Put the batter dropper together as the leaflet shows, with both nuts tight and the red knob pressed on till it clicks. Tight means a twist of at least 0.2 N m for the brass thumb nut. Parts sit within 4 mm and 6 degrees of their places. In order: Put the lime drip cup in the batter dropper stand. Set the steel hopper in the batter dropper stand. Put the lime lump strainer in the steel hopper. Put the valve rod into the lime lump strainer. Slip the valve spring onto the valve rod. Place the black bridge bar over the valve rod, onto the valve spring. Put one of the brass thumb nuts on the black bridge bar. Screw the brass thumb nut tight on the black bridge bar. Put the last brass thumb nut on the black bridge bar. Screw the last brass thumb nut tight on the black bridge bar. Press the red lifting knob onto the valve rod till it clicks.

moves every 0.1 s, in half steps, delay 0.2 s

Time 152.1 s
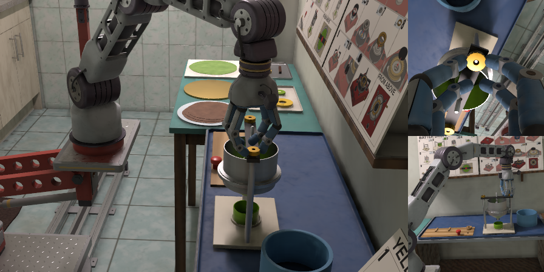C525 R527608472501600500401501488020t519483646i518519647m482512644r482488644e466546543

R516500494500614500500t500509497i499486495m500495498r500505499
R510500494500574500500t500508497i499488496m500499500r500501500
Rt500507497i499490496m500502501r500498501
Rt500506498i499491497m500504501r500496501
Rt500504499i499493498m500505502r500495502
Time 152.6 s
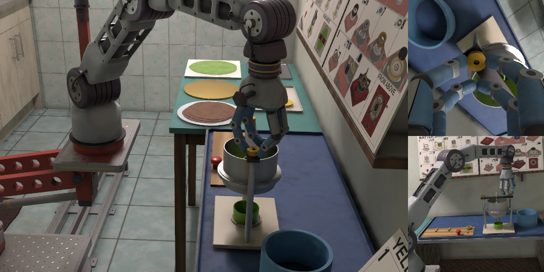C525 R530608471501600500421501561019t518483647i518519646m482508643r482492643e468549541

Rt500503499i499495498m500503501r500497501
R500500502500494500500t500501500i500498500m500499500r500501500
R498500502500480500500t500500499i500500499m500497499r500503499
R492500504500440500500i500501500m500498499r500502499
R486500504500402500500t500499499
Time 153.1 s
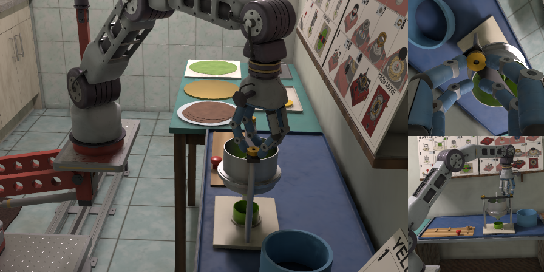C525 R530608471501600500415500552022t518482647i518520646m482510644r482490644e468549542

R482498504500382500500t500499500i500501500m500501500r500499500
R480500500500378500500t500497500i500502500m500503500r500497500
R480500496500376498500t500496500i500504500m500505500r500495500
R482500490500376498500i500503500m500508501r500493501
R486500488500376500500i500501500m500509502r500492502
